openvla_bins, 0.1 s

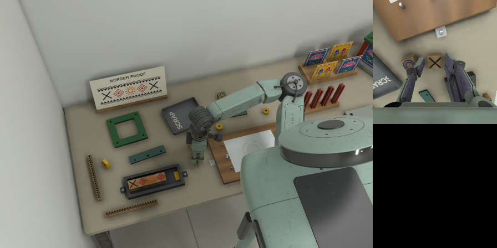R 44 117 1595, -2 55 84, -2 84 -55, 47. Base. Camera 1446, 2 -54 -84

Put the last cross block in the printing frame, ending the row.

128 129 131 128 128 128 14 128 128 128
